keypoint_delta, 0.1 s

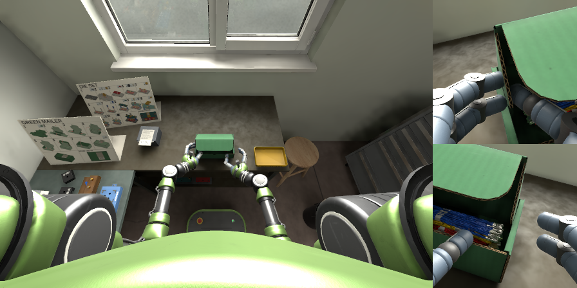R 99 828 377, -19 26 95, 93 -26 26, 60, tips 0 -39 145, 12 38 147, -12 38 146. L -123 828 426, 16 26 95, 94 25 -23, 1, tips 0 11 145, 12 -8 146, -12 -5 143. Base. Head 0 62. Camera 1689, 0 88 47, 100 0 0

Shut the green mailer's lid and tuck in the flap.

R511495479477494487471468506t500500500i500500500m500501500 L500501500497501501506503499t500494498i500511495m500500500 B500500500
